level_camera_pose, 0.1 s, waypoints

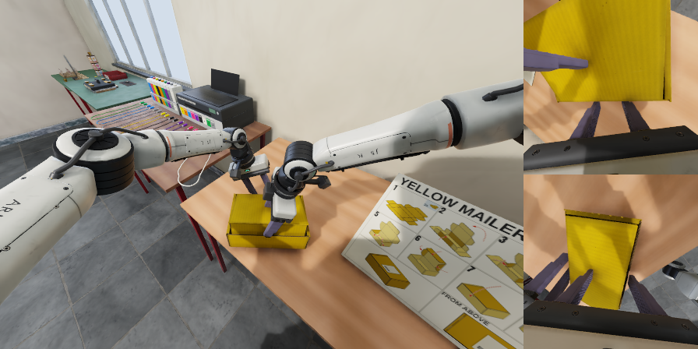R 21 456 305, -20 97 15, -4 15 -99, 83. L 7 505 443, 34 94 -1, -94 34 4, 50. Base. Camera 573, 0 67 74, 100 0 0
R505614326480597515496515401083 L502626361534594499406534504050 B500500500

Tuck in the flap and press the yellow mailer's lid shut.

R505617324480597513495512401092 L502626361534594500406534504050
